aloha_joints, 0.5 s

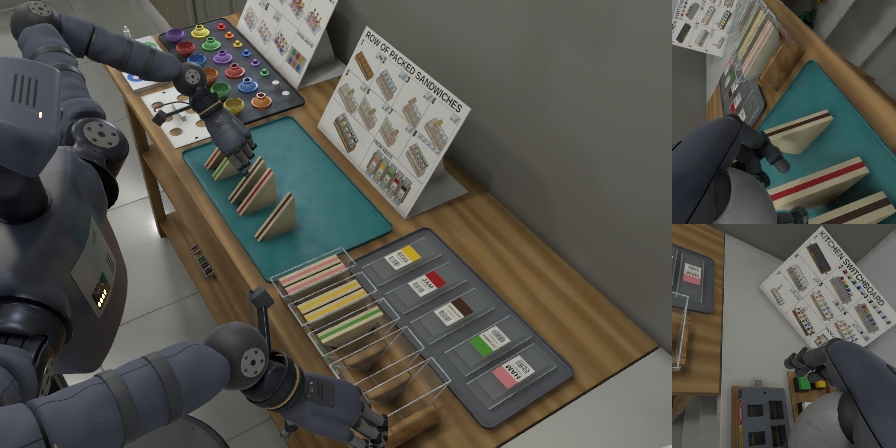R joints -15 131 23 121 96 -48 55, 492 -275 302, 0 0 -100, 100 0 0, 96, tips 15 -12 123, 21 106 124, 4 106 125, -13 107 122, -28 104 102. L joints 58 127 -85 123 139 -37 -100, 287 473 125, 29 16 -94, -51 86 -1, 21, tips 15 -22 124, 16 -72 126, 6 -44 74, -10 -40 66, -21 -39 59. Torso joints 700. Base. Camera 492 -704 1111, 1 71 -71, 100 -1 0
[1.014, 2.210, -1.490, 2.152, 2.434, -0.642, -1.750, 0.22, 0.015, -0.022, 0.124, 0.016, -0.072, 0.126, 0.006, -0.044, 0.074, -0.010, -0.040, 0.066, -0.021, -0.039, 0.059, -0.258, 2.289, 0.408, 2.105, 1.677, -0.839, 0.957, 1.00, 0.015, -0.012, 0.123, 0.021, 0.106, 0.124, 0.004, 0.106, 0.125, -0.013, 0.107, 0.122, -0.028, 0.104, 0.102, 0.700, 0.000, 0.000, 0.000]

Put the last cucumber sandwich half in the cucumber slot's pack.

[1.293, 2.321, -1.748, 1.881, 2.537, -0.834, -2.209, 0.22, 0.015, -0.021, 0.124, 0.015, -0.072, 0.125, 0.006, -0.044, 0.075, -0.010, -0.040, 0.066, -0.021, -0.039, 0.059, -0.258, 2.291, 0.409, 2.105, 1.676, -0.838, 0.959, 1.00, 0.015, -0.012, 0.123, 0.021, 0.106, 0.124, 0.004, 0.106, 0.125, -0.013, 0.107, 0.122, -0.028, 0.104, 0.102, 0.700, 0.000, 0.000, 0.000]
